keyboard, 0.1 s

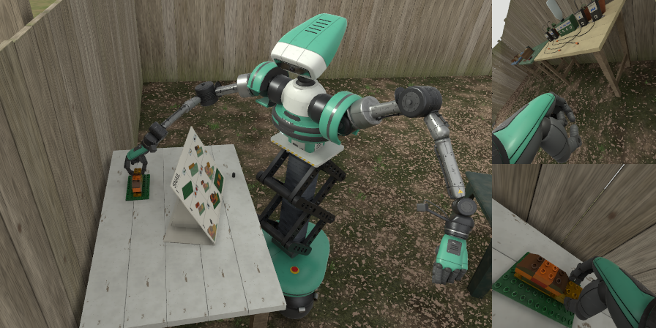R -429 947 1319, 0 100 -1, -99 0 -15, 25, tips 15 25 124, 24 65 125, 7 66 125, -10 43 56, -22 42 51. L 592 827 696, 1 100 1, 40 -1 92, 0, tips 17 -37 106, 18 -57 108, 6 -43 74, -10 -40 66, -21 -39 59. Base. Camera 1001, 3 55 83, 100 -5 0

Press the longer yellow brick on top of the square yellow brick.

R> f2 x15
